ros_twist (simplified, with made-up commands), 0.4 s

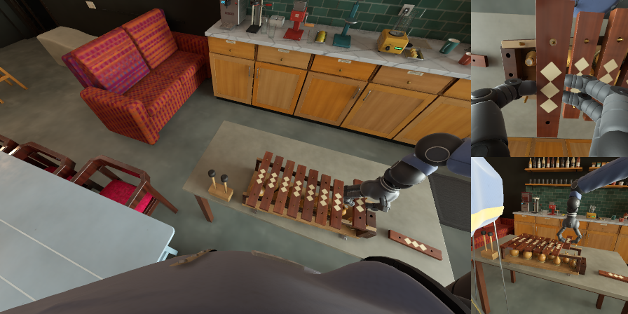R 425 -508 198, 0 0 -100, 33 94 0, 37, tips 0 -29 158, 15 30 160, -15 30 160. Base. Camera 127 -6 929, 57 4 -82, 5 -100 -1

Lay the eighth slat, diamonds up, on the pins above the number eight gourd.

twist: {linear: {x: -0.002, y: 0.000, z: -0.020}, angular: {x: 0.00, y: 0.00, z: 0.00}}
gripper: {position: 0.022}
thumb: {thumb_x: 0.000, thumb_y: 0.000, thumb_z: 0.000}
index: {index_x: 0.000, index_y: 0.000, index_z: 0.000}
middle: {middle_x: 0.000, middle_y: 0.000, middle_z: 0.000}
cmd_vel: {linear: {x: 0.000, y: 0.000}, angular: {z: 0.000}}
